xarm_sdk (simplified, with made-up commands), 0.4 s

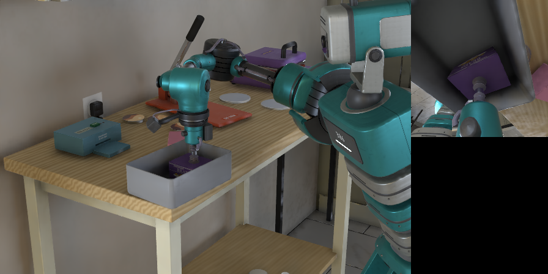R 378 -171 1011, 0 0 -100, 34 -94 0, 40. Camera 710 1132 1574, -25 -90 -35, -96 27 -1
arm.set_servo_cartesian([378.0, -171.2, 1011.3, -179.9, 0.0, 19.8])
arm.set_gripper_position(850)

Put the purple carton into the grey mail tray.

arm.set_servo_cartesian([375.4, -201.1, 1061.1, -180.0, 0.0, 19.7])
